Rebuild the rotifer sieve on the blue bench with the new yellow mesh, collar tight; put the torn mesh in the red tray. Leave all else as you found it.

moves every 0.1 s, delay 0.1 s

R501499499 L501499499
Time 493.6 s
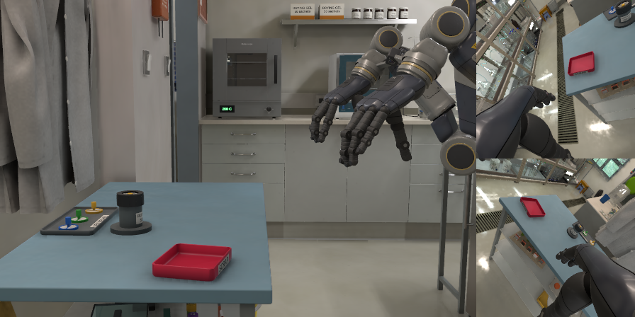C508 R560530566500600500406500467096t515488623i521606624m504606625r487607622l472604602e627539561 L558531484500600500594500533096t515512623i521394624m504394625r487393622l472396602e639531477

B501498499
B505492496
L501500500 B511485491
R499501502 B516477486
B521469482
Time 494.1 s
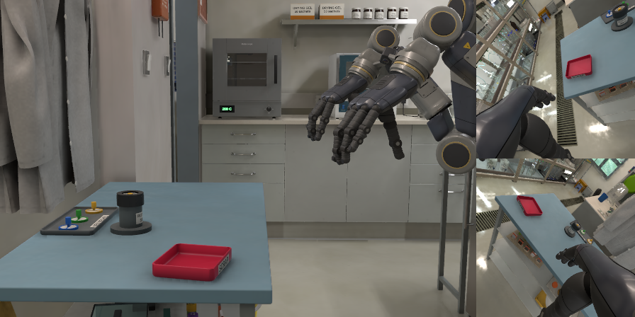C508 R556530572500600500405500469096t515488623i521606624m504606625r487607622l472604602e623539567 L553530490500600500595500531096t515512623i521394624m504394625r487393622l472396602e633531481

B525463479
B529457476
B532452473
B534448471
R501500501 B535446469
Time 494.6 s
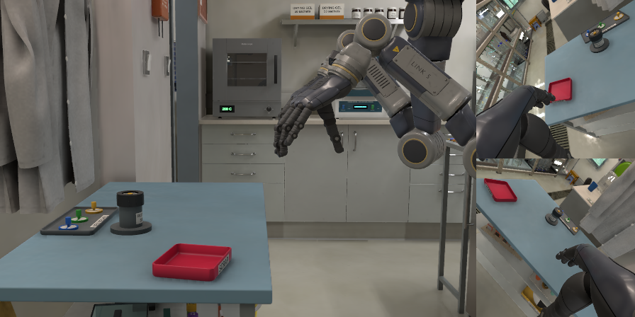C508 R541530597500600500403500477096t515488623i521606624m504606625r487607622l472604602e610539583 L531531515500600500597500523096t515512623i521394624m504394625r487393622l472396602e613531497

B537444468
B538443468
B538443468
B537444468
B535446469
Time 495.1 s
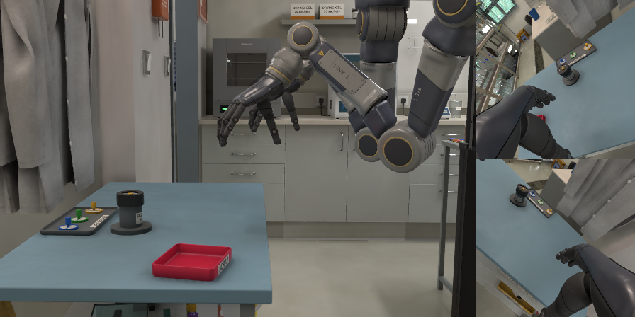C508 R524531635500600500401500489096t515488623i521606624m504606625r487607622l472604602e591539612 L504531555500600500599500511096t515512623i521394624m504394625r487393622l472396602e584531526

B533450471
B530455474
B527460477
B523466481
B518473485
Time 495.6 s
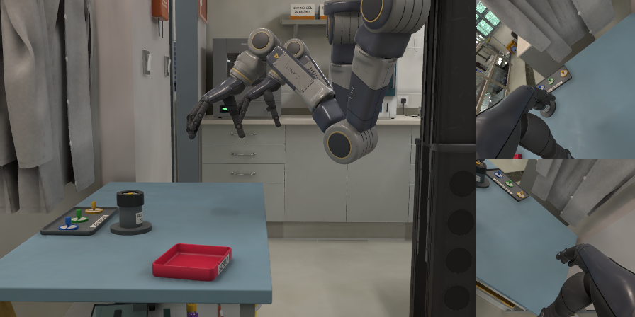C508 R514531667500600500400500499096t515488623i521606624m504606625r487607622l472604602e578539638 L486531590500600500600500501096t515512623i521394624m504394625r487393622l472396602e562531554

L502499498 B513480489
B508488493
B504495497
hold
hold
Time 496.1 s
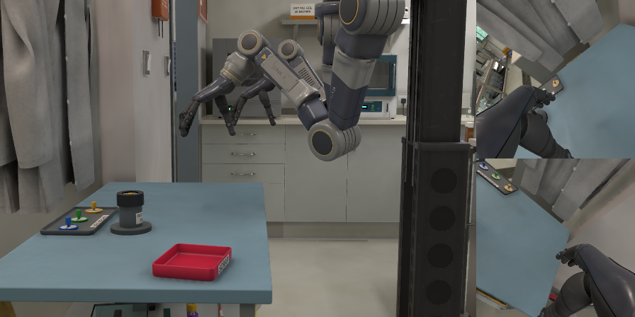C508 R512530677500600500400500502096t515488623i521606624m504606625r487607622l472604602e574539648 L482531600500600500600500498096t515512623i521394624m504394625r487393622l472396602e555531565

hold
hold
hold
hold
hold
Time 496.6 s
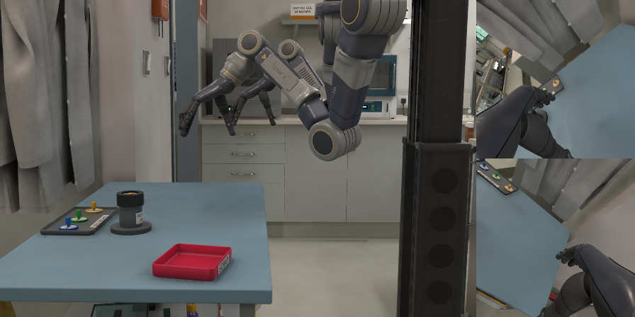C508 R512531677500600500400500502096t515488623i521606624m504606625r487607622l472604602e574539648 L482531601500600500600500498096t515512623i521394624m504394625r487393622l472396602e555531565

hold
hold
hold
hold
R501499499e500503509 L501499499e498502504
R501498499e501506515 L501498499e496505506
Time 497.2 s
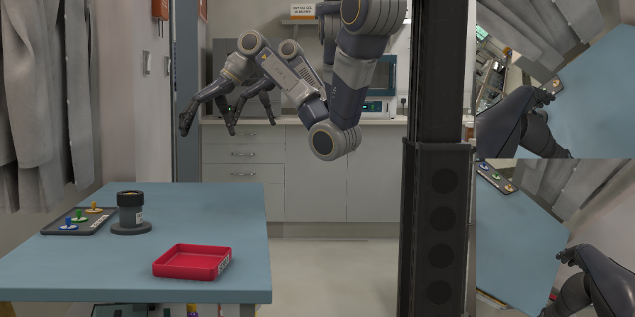C508 R512530677500600500400500502096t515488623i521606624m504606625r487607622l472604602e574539648 L482531600500600500600500498096t515512623i521394624m504394625r487393622l472396602e555531565

Re500507520 Le495507508
Re500508522 Le495507509
Re499509525 Le494509510
Re498509528 Le493510511
Re497509530 Le492510513
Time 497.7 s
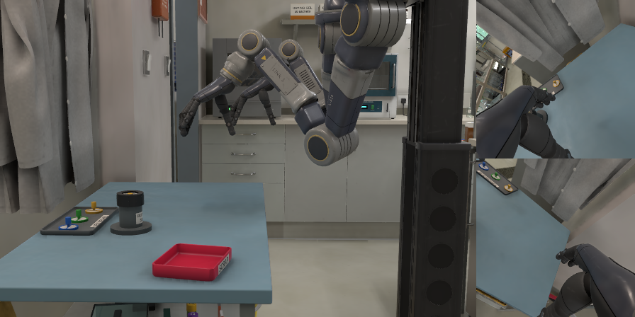C508 R512530677500600500400500502096t515488623i521606624m504606625r487607622l472604602e573543659 L482530600500600500600500498096t515512623i521394624m504394625r487393622l472396602e553535569

Re497507532 Le492510513
Re501504534 Le491510513
Re504501535 Le491509513
Re503500533 Le491509512
Re502499530 Le491508512
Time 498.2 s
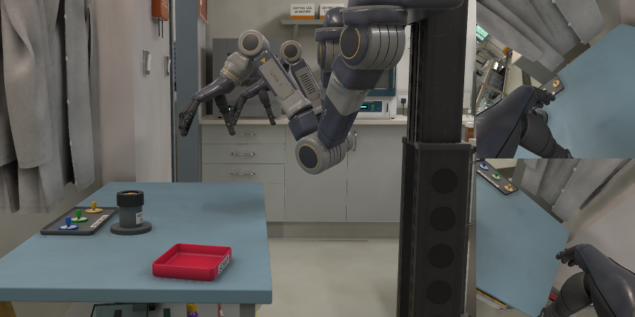C508 R512530677500600500400500502096t515488623i521606624m504606625r487607622l472604602e573546676 L482530600500600500600500498096t515512623i521394624m504394625r487393622l472396602e548540575

Re501499526 Le492507511
Re500499521 L501500499e493506509
R501500499e500499517 Le494505507
Re500499513 Le495504506
hold
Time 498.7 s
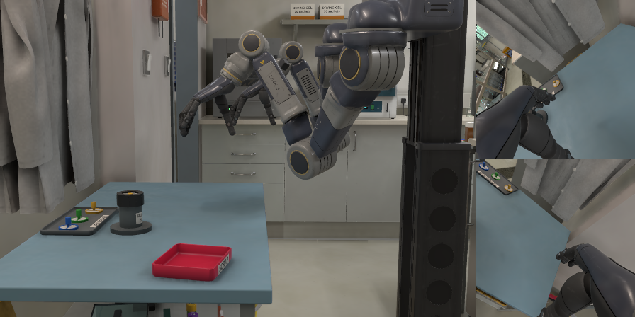C508 R512530677500600500400500502096t515488623i521606624m504606625r487607622l472604602e574545690 L482530600500600500600500498096t515512623i521394624m504394625r487393622l472396602e544544581

Re500500505 L501500499e498502503
hold
hold
hold
hold
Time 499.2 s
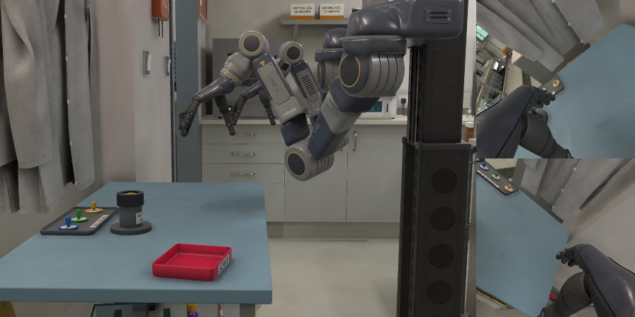C508 R512530677500600500400500502096t515488623i521606624m504606625r487607622l472604602e573545692 L482530600500600500600500498096t515512623i521394624m504394625r487393622l472396602e543545582

hold
Lr500501500
Li501500500m501500500r500518501l500505503
Li502500500r501548490l503533506
Li502500500m502500500r502561461l507560489
Lr502541450l507555459
Lr501515463l502526455
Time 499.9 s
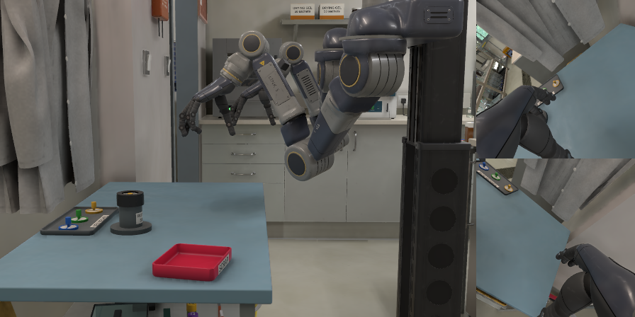C508 R512530677500600500400500502096t515488623i521606624m504606625r487607622l472604602e573545692 L482531600500600500600500498096t515512623i523395624m505394625r488445607l476434607e543545582

Lr501502486l501504472
Ll500499491
Lr500500495l501500496
Rr500499500 Lr500500498l500500498
Ri501500500m501500500r500482501l500495503 Lr500500498
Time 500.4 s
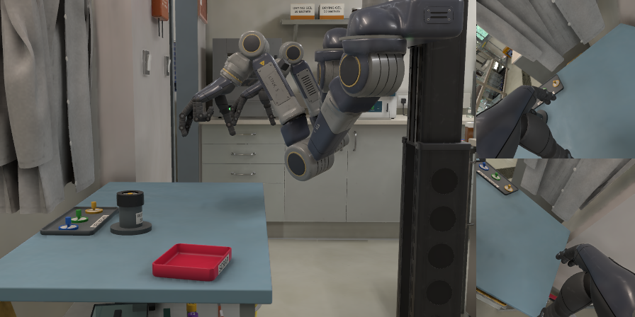C508 R512530677500600500400500502096t515488623i521606624m504606625r487607622l472604602e573545692 L482531600500600500600500498096t515512623i523394624m506394625r490460568l479461560e543545582

Ri502500500r501452490l503467506 Lr500500498
Ri502500500m502500500r502439461l507440489
Rr502459450l507445459
Rr501485464l502474455
Rr501498482l501496472
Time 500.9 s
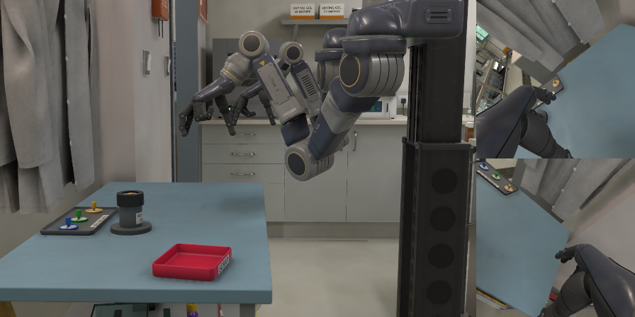C508 R512530677500600500400500502096t515488623i523605624m506606625r489542585l478542589e573545692 L482531600500600500600500498096t515512623i523394624m506394625r490460566l478461560e543545582

Rl500501491
Rt500503501i500494501m500497500r500500495l501500496 Lt500497501i500506501m500503500
R498501495499500500500t500511501i500485501m500488500e503499501 L499500496500503500500t500489501i500514501m500512500
R494502489497501501500t500512501i500486501m500488500e506496503 L496501494500507500500t500488501i500507500m500512500e501501500
R490504482495502501500t500512500i501496500m500488500e508495504 L493503490500512500500t500495500i501504500m500505500e503501501
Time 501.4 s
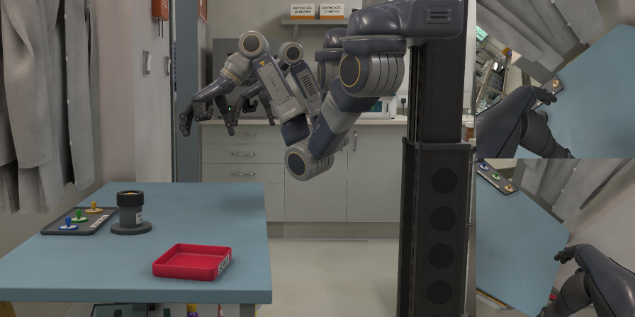C508 R511531675500600498400500502086t515495625i523594626m506598625r490540566l479539559e575544693 L481531600500600500600500495086t515505625i523405626m506402625r490460566l478461560e543545582

R486507476492502502500t500504500i501498500m500495500e502499501 L491504487500516500500t500496500i501502500m500504500e499502498
R482508471490502502500t500503500i500499500m500499500e492507495 L488505485500518500500t500492501i500506501m500504500r500500499
R479509468490503502500t500514500i499492500m500494499r500501498l500500499e485512491 L487506485500519500500t500497500i500502500m500502500r500499500
R478510467490503503500t500503500i499500500m500498500r500501500l500500501e484514488 L488506485501519500500t500491500i500504500m500504500r500500499l501499499
R479510467489503503500t500498500i500501500r500500501l500500501e486515486 L489506485501519500500t500502500i500499500m501500500r500500501l501500500
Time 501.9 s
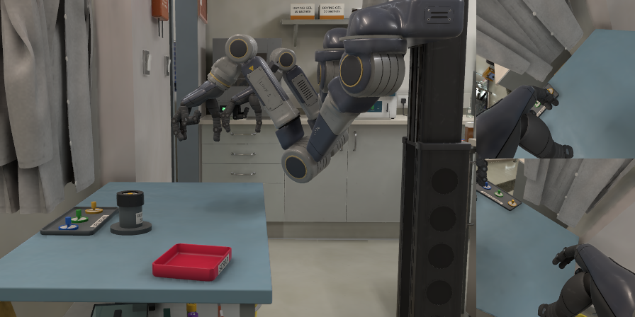C508 R502535663497599485400498506068t515506625i523588626m506590625r490540565l479539559e572545692 L476533594500600499594499467072t515496625i524410626m506408625r490460566l478461560e540546580

R480509468489503502500 L489505486500519501500t500503500m500499500r500500501
R479509468489503502500 L488505486500519501500r500500501
R479510467489503503500 L488505485500519500500
R479510467489503503500 L488505485500519500500r500500499
R479510467489503503500 L488505485500519500500
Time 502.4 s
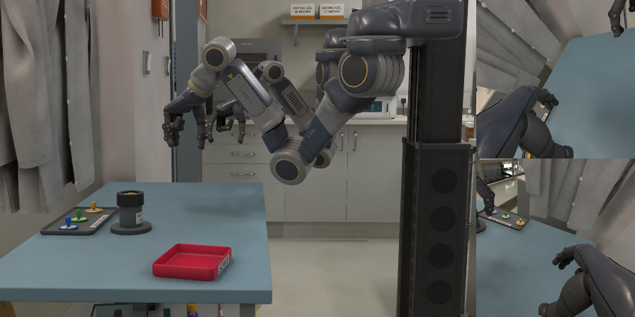C508 R490540644492593465401496512069t515505625i523589626m506589625r490540566l479539560e564554683 L469537586500600500577500436074t515498625i524409626m506408625r490460567l479461560e532545575

R479510468490503503500 L488505485501519500500e483492494
R480510468490503502500 L487504484500519500500e489476515
R480510469489503502500 L488505485500518500500e494457535
R480510469489503503500 L490505488500519500500e493449535
R480510468490503503500 L490506488499520500500e487451522
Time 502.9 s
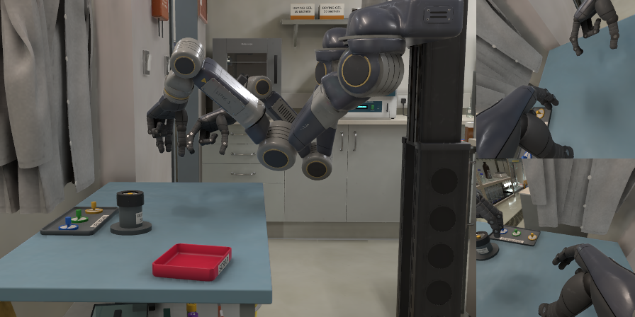C508 R478546626487584447402496519069t515505625i523589626m506589625r490540566l479539560e561560672 L461539578500600500550500413075t515498625i524409626m506408625r490460566l479461560e525534580

R479510467490503503500 L489505486499520501500e482456509
R479510467489503503500 L488505484500519501500e480462500
R479510467490503502500 L488505485500519501500e478465493
R479511467491503502500 L488505485500520501500e479472488
R479511467491502502500 L488505486500520501500e478476483
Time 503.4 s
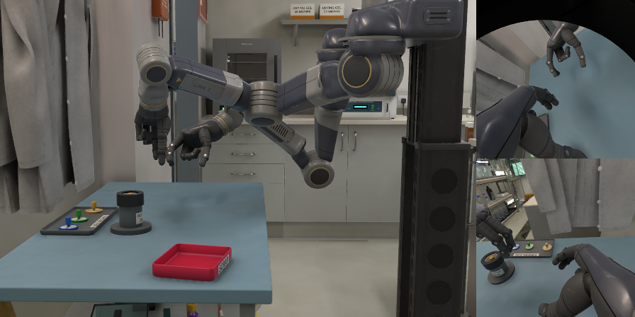C508 R466551608480571433403496524069t515505625i523589626m506589625r490540566l479539560e559565662 L455543571500600500515500401075t515498625i524409626m506408625r490460566l479461560e515511584

R480511467491502502500 L489505485500519500500e478478480
R480512467491503503500 L488504485500519500500e479482477
R481514467490504503500 L488505485500519501500e480486475
R484515471489504503500 L489505485500519501500e481490473
R487514475488503502500 L489505486500519500500e482492470
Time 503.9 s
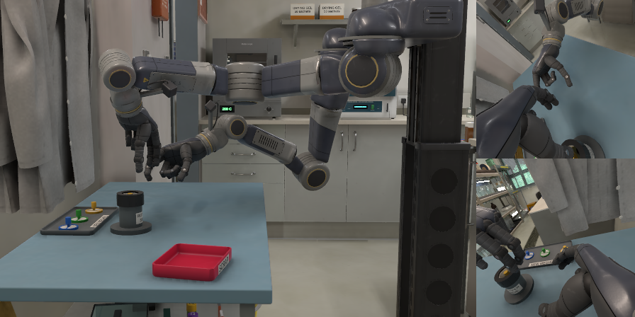C508 R453559588474556421405498530069t515505625i523589626m506589625r490540566l479539560e554566656 L447546563500600501474501403075t515498625i524409626m506408625r490460566l479461560e502499570

R491512481490503502500 L489505487500518500500e483494468
R495510487493502502500 L489505488500517500500e484495466
R497508490495502501500 L492503490500514501500
R497507492496502501500 L495502493500510501500
R499504494 L498501496500505500500
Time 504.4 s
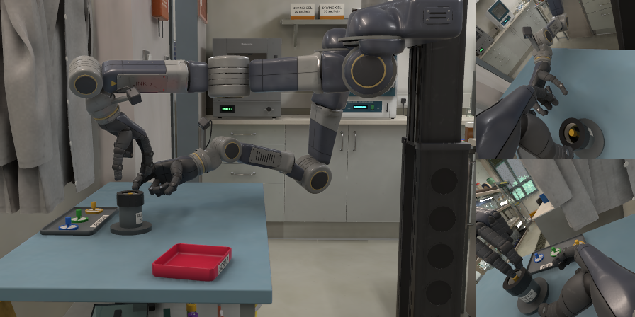C508 R449564579470544416406500534069t515505625i523589626m506589625r490540566l479539560e554567652 L441549557500600500448500415075t515498625i524409626m506408625r490460566l479461560e496497557

hold
hold
hold
hold
hold
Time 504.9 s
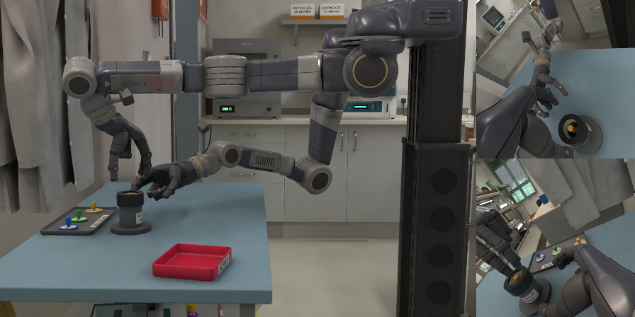C508 R449565578469542415406500534069t515505625i523589626m506589625r490540566l479539560e554567651 L441549556500600500444500417075t515498625i524409626m506408625r490460566l479461560e495497554

R502499500 L503499500
L504499500
R502499500
hold
hold
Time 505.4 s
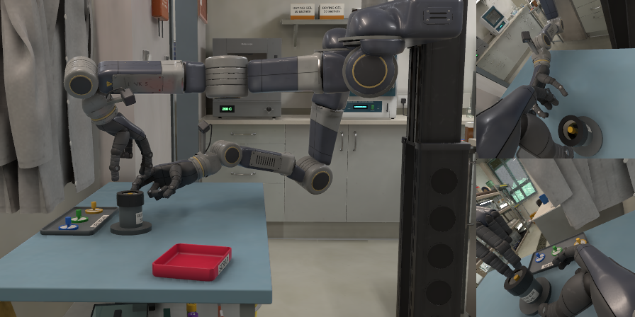C508 R449565578469542415406500534069t515505625i523589626m506589625r490540566l479539560e554567651 L441549556500600500444500417075t515498625i524409626m506408625r490460566l479461560e495498555

R499503494 L501508498
R496507487 L500517498t500498500i500502500m500503500
R493511479 L500523498t500496500i500501500
R490513473t500502500i500498500m500498500 L501523498t501480499i499508500m500510499r500500498l500499498
R490512473t500508500m500496500r500500499l500500499 L502518499t500497500i500501500m500502500r499500500l500499500
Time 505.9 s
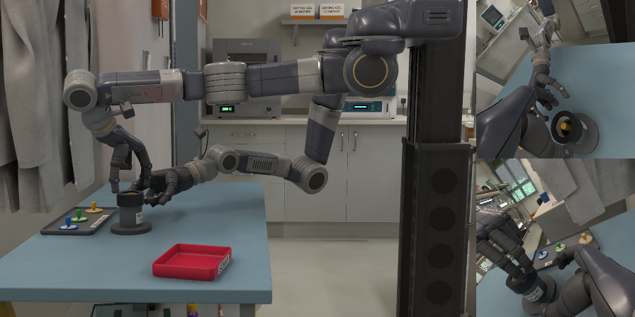C508 R446570569469542415406500534069t515505625i523589626m506589625r490540566l479539560e549566649 L441558555500600500444500417063t516491625i524412626m506413625r490460565l479461559e495502553

R492508475t500502500m500498500r500501500 L502511500t499505499m500498500r500500501l500500501
R493504477t500509500i500496500m500495500r500500499 L502505500t499511500r500500501
R494502480t500497500i500499500m500501500r500500501l501500500 Lt500505500
R495501484 Lt500501500
R497500489t500502500i500497500m500496500 Lt500496500i500502500m500504500
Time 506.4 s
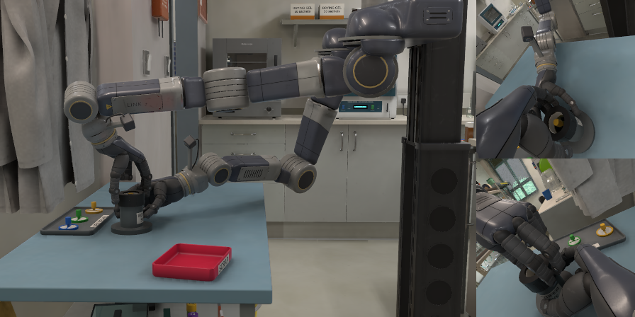C508 R442572558469542415406500534061t515510625i523586626m506585625r490540566l479539559e542564644 L441562555500600500444500417070t515496625i524411626m506411625r490460566l479461560e495504553

R499499494t500503500m500495500 Lt500495500i500503500m500505500
Rt500503500i500496500m500495500 L501499501500501500500t500495500m500505500
Rt500504500i500496500m500495500 Lt500496500i500503500m500505500
Ri500496500m500495500 L502499500t500496500i500503500m500505500
Ri500495500m500495500 Lt500496500i500503500m500505500
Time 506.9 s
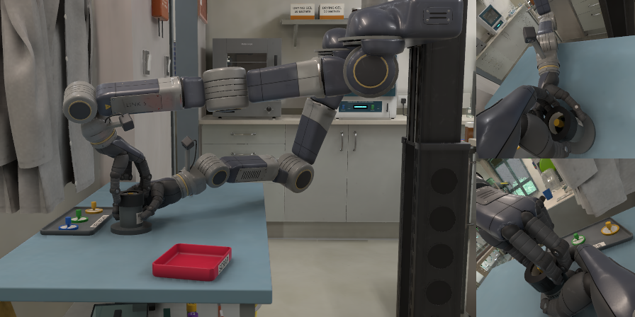C508 R441573556469542415406500534051t515513625i523580626m506579625r490540566l479539559e540564642 L441562555500600500443501418059t515490624i524415626m506417625r490460566l479461560e495504552

Rt500504500i500495500m501500500 Lt500496500i500504500m500499500
Rt500499500i500494500 Lt500501500i500504500m500499500
Ri500494500 Li500504500
R501500500t501517497i500492498m499491498r500500498l500500499 L502499500500498501500t500490499i500504499m500506499l500500499
R501502500t502536491i499485496m499483495r500500497l500500498 L502499500500494501500t502472495i499513498m500514497r500500497l500500498
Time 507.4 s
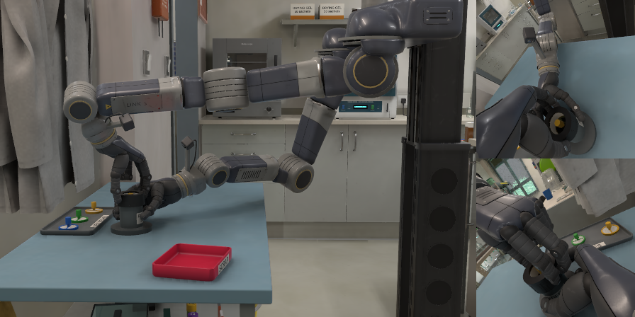C508 R441573556469542415406500535048t515514625i524575626m507578626r490540566l479539559e540564642 L441562555500600500444500417056t515489625i524419626m506418625r490460566l479461560e495504552

R501503501t504547482i498478493m499478492r500500497l501500497 L501499500500487500500t504457487i498521496m500521494l501500497
Rt504545483m499478492r500500497 L501499500500477500500t505455485i498523495m499523493r500500497e506497517
Rt504545483i497475493m499476492r500500497l501501497 L501499500500467500500t506454484i497526494m499525492r500500497l501499497
Rm499475491r500500497 L501498500499456500500t509455484m499526492r500500497
Rr500500497l500500498 L501498500499448500500t510458486i496523496m499524494r500500497l500500498e520495539
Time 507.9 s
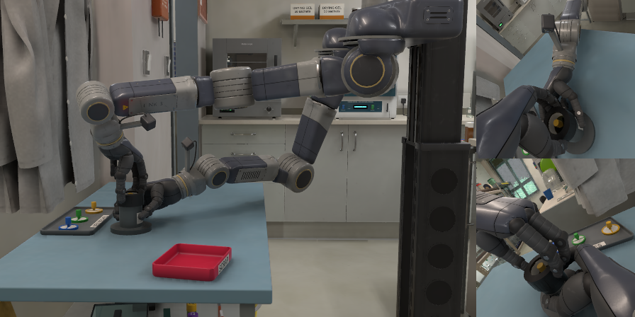C508 R441573556469542415406500534042t516519624i525575625m507577625r490540561l479540555e540564642 L441562555500600500482500402050t510484624i525420625m506419625r490460562l479460556e498503561

Rr500500497l500500498 L501499500500445500500t509465490i497518497m500519495r500500497l500500498
L501499500500446500500t506473494i498514498m500515497l500500498e527491539
L501499500500446500500t503481497i498510499m500510498r500499497l500499498
R501502500r500501498l500501499 L502499500500445500500t502488499i498507500m500507499l500499498e537496538
L501499500500445500500t501490499i499505500m501506499
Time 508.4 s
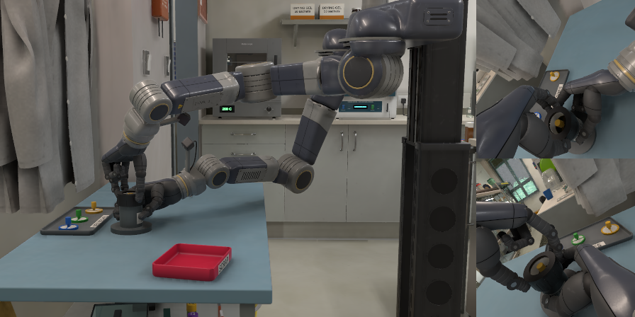C508 R441573556469542415406500534042t516519624i525574625m508576625r490540558l479540553e540564642 L441561555500600500575500433052t516486625i524419625m505420625r490460557l479460552e512500583

L501499499499447500500t501490499i499506499m501505499r500499499l500499499e538498529
Rr499501499l500501499 L501499499499453500500t501484498i499509499m500508499r499498500l500499500e533492523
L501500500499460500500t502475495i498514498m500513497e524492515
L500500500499464500500t503464491i498519497m500518495
Rr500502499 L500499500500465500500t502465491
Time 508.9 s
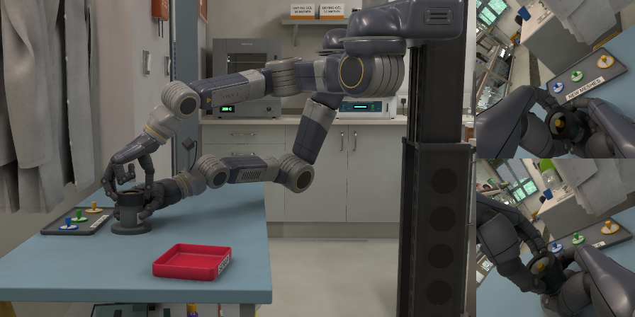C508 R441573556469542415406500534042t516519624i525574625m508576625r490541556l478542551e540564642 L441561555500600500598500522051t516486624i524420625m506420625r490458557l478458551e532498598

L500499500500465500500t502466492i498518497m500516496r500499499
L500499500500464500500t502469493i498516498m500515497
L500499499500461501500t502473494i498513498m500513497
L500499499500459501500t502476495i498511498m500511497e490532489
L500499499500455500500t502480497i498509499m501509498l500500499
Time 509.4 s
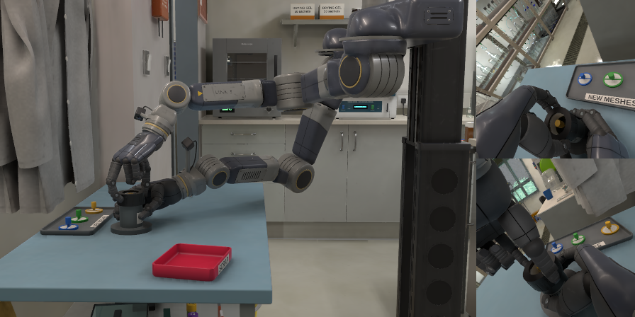C508 R441573556469542415406500534042t516519624i525574625m508576625r490543556l478542551e540564642 L441561556500600500567500574051t515486625i524420625m506420625r490457556l478458551e535507599

L500500499500450500500t502482497m501508498
L500500499501447500500i499509499
L501500498501448500500t503480497i499510499m500510498e450479468
L501499498501454500500t502485498i499507499m500507498
L501499498501472500500t501495500i499502500m500502500
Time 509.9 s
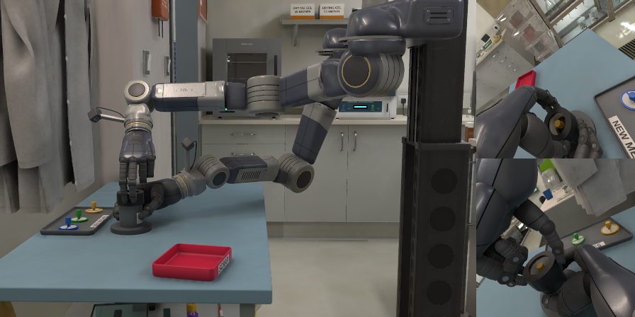C508 R441573556469542415406500534042t516519624i525574625m508576625r490543556l478542551e540564642 L441561556499600500482500598052t514487624i524420625m506420625r490457556l478458550e518509587

L501499498t500501500i500499500m500499500
Lt501502500i500497500m500497500
L501499499501504499500t501502500i500496500m500496500
L501500499501523499500t501504500i500495500m500495500r500500501l500500501
L501500500500542500500t501505500i500495500m500495500r500500503l500500503e539512533
